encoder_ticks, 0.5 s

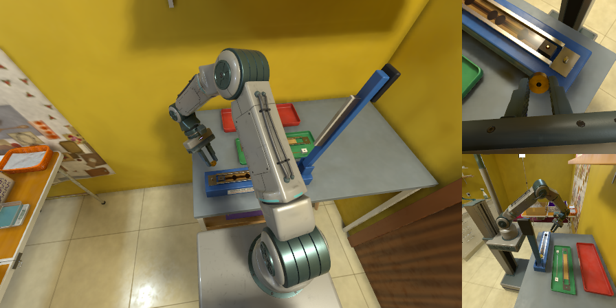R joints -9 52 24 93 -22 81 4, 445 154 102, -52 -38 -77, -63 77 4, 25. Torso joints 579. Base. Head -8 54. Camera -4 140 761, 58 -8 -81, -14 -99 0
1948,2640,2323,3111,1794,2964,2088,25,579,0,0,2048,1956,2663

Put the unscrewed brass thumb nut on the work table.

2024,2572,2370,3229,1712,2715,2019,11,578,0,0,2048,1956,2663
